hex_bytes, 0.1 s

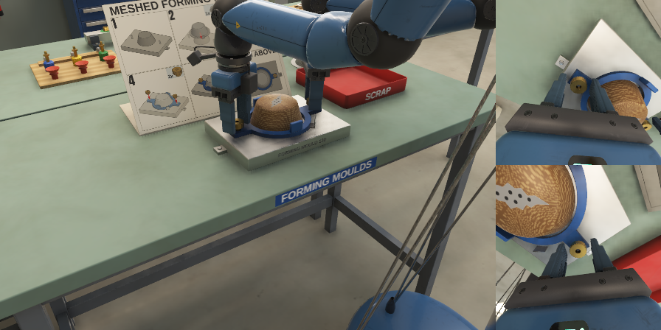R 144 418 911, 0 100 0, -3 0 100, 46. L -33 418 806, 0 100 0, 55 0 83, 46. Base. Camera 478, -1 55 84, 100 2 0

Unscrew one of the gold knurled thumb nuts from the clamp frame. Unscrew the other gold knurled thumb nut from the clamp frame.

800800800800800800824800800800800800800840800800800
